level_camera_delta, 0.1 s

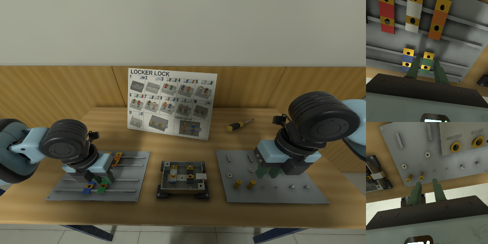R 242 341 175, 0 100 0, 100 0 1, 29. L -268 419 192, 0 100 0, 100 0 0, 34. Base. Head 0 40. Camera 444, 0 64 77, 100 0 0

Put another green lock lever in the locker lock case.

R500500500 L500501500500500500484 B500500500
